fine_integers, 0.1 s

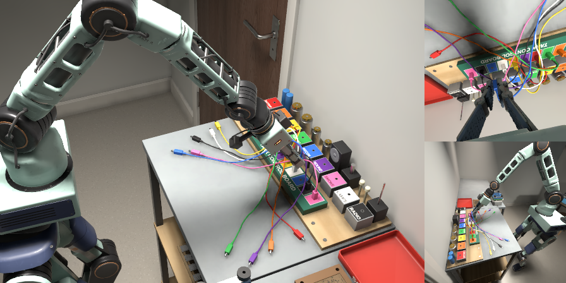R 635 -95 118, 57 5 -82, -9 100 0, 11. Base. Camera 159 -909 1009, 22 71 -67, 95 -30 0
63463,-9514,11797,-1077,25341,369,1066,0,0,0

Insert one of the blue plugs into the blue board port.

63654,-9574,9597,-1078,25343,374,0,5,-2,0
